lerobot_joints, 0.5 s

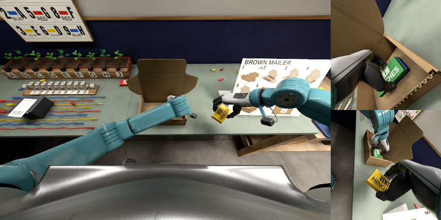R joints 28 77 -40 128 75 -50 -4, 359 -258 137, 0 0 -100, 65 76 0, 45, tips 15 16 124, 21 75 125, 4 75 125. L joints 39 -2 -67 88 -6 -100 56, 435 -16 38, 1 26 -96, -100 2 0, 53, tips 15 -13 124, 21 -80 125, 4 -81 125. Torso joints 472. Base. Head 0 57. Camera 95 0 565, 54 0 -84, 0 -100 0
{"right_j1.pos": 28.2, "right_j2.pos": 76.5, "right_j3.pos": -40.3, "right_j4.pos": 128.4, "right_j5.pos": 74.9, "right_j6.pos": -50.2, "right_j7.pos": -4.2, "right_grip.pos": 46, "right_thumb_x.pos": 15.0, "right_thumb_y.pos": 15.7, "right_thumb_z.pos": 124.2, "right_index_x.pos": 20.8, "right_index_y.pos": 75.4, "right_index_z.pos": 125.3, "right_middle_x.pos": 4.1, "right_middle_y.pos": 75.1, "right_middle_z.pos": 125.4, "left_j1.pos": 39.1, "left_j2.pos": -1.9, "left_j3.pos": -66.8, "left_j4.pos": 87.5, "left_j5.pos": -6.3, "left_j6.pos": -99.5, "left_j7.pos": 56.5, "left_grip.pos": 55, "left_thumb_x.pos": 14.8, "left_thumb_y.pos": -12.7, "left_thumb_z.pos": 124.3, "left_index_x.pos": 20.7, "left_index_y.pos": -80.2, "left_index_z.pos": 125.3, "left_middle_x.pos": 4.4, "left_middle_y.pos": -80.6, "left_middle_z.pos": 125.4, "t1.pos": 471.9, "forward.pos": 0.0, "left.pos": 0.0, "turn_left.pos": 0.0, "pan.pos": 0.0, "tilt.pos": 57.2}

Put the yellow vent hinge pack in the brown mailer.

{"right_j1.pos": 28.2, "right_j2.pos": 76.6, "right_j3.pos": -40.3, "right_j4.pos": 128.4, "right_j5.pos": 74.9, "right_j6.pos": -50.2, "right_j7.pos": -4.2, "right_grip.pos": 31, "right_thumb_x.pos": 16.6, "right_thumb_y.pos": 34.3, "right_thumb_z.pos": 121.3, "right_index_x.pos": 20.3, "right_index_y.pos": 63.6, "right_index_z.pos": 123.3, "right_middle_x.pos": 4.7, "right_middle_y.pos": 67.3, "right_middle_z.pos": 123.4, "left_j1.pos": 40.2, "left_j2.pos": -1.4, "left_j3.pos": -68.3, "left_j4.pos": 87.4, "left_j5.pos": -4.8, "left_j6.pos": -99.5, "left_j7.pos": 57.9, "left_grip.pos": 60, "left_thumb_x.pos": 14.7, "left_thumb_y.pos": -9.9, "left_thumb_z.pos": 124.3, "left_index_x.pos": 20.8, "left_index_y.pos": -83.3, "left_index_z.pos": 125.2, "left_middle_x.pos": 4.3, "left_middle_y.pos": -83.4, "left_middle_z.pos": 125.5, "t1.pos": 471.9, "forward.pos": 0.0, "left.pos": 0.1, "turn_left.pos": 0.0, "pan.pos": 0.0, "tilt.pos": 57.2}
